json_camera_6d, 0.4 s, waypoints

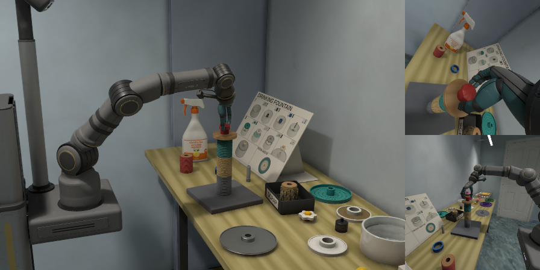R 76 -33 1691, 0 96 27, 23 -27 94, 47, tips 12 10 105, 18 69 106, 3 69 105. Base. Camera 722, 0 -96 -28
{"arm": {"position": [0.076, -0.033, 1.691], "rotation": [-0.973, -0.061, 0.222, 0.231, -0.267, 0.936], "gripper": 0.047, "thumb": [0.012, 0.010, 0.105], "index": [0.018, 0.069, 0.106], "middle": [0.003, 0.069, 0.105]}, "base": [0.000, 0.000, 0.000]}

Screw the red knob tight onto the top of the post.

{"arm": {"position": [0.077, -0.031, 1.691], "rotation": [-0.995, 0.032, -0.096, -0.101, -0.279, 0.955], "gripper": 0.047, "thumb": [0.012, 0.010, 0.105], "index": [0.018, 0.068, 0.106], "middle": [0.003, 0.068, 0.105]}, "base": [0.000, 0.000, -0.001]}
